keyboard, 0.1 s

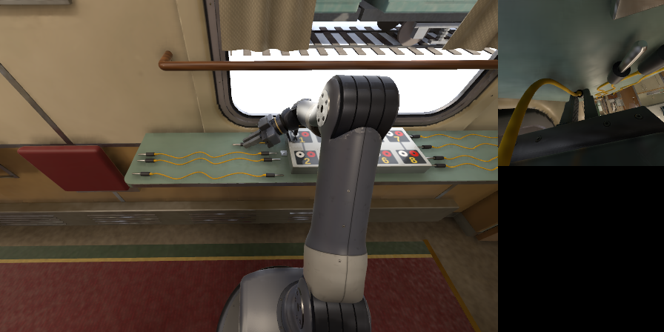R -8 506 542, -82 57 -3, 4 1 -100, 12. Base. Head 0 50. Camera 521, 0 76 65, 100 0 0

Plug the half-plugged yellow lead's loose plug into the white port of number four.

> r6 i2 q1 l1 x12
